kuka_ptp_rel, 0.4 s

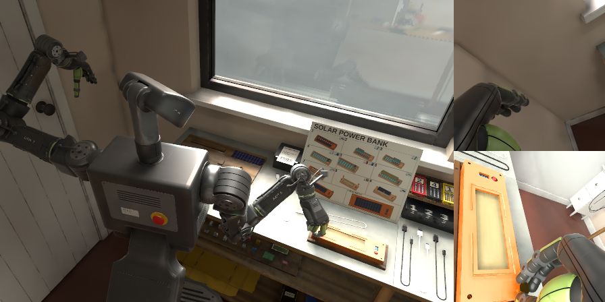R joints 18 -3 44 119 -62 -115 59, 230 -495 49, -2 -2 -100, -72 -69 3, 7, tips 16 37 124, 25 60 126, 7 58 125, -10 43 56, -22 42 51. L joints 109 83 -66 102 89 -97 18, 401 446 394, 0 0 -100, -100 0 0, 96, tips 15 12 123, 21 -106 124, 4 -106 125, -13 -107 122, -28 -104 102. Torso joints 390. Base. Camera -596 -346 1006, 77 17 -62, 24 -97 3

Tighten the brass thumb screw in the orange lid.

R: PTP_REL {A1 -1.03, A2 -0.15, A3 -0.16, A4 1.39, A5 1.80, A6 1.03, A7 -2.14}
R: GRIP(13.6)
R: SET_thumb({thumb_x -3.8, thumb_y -14.9, thumb_z 3.9})
R: SET_index({index_x 2.3, index_y 14.2, index_z 3.6})
R: SET_middle({middle_x 0.3, middle_y 9.3, middle_z 2.5})
L: PTP_REL {A1 0.03, A2 0.01, A3 0.02, A4 0.06, A5 0.01, A6 -0.03, A7 0.04}
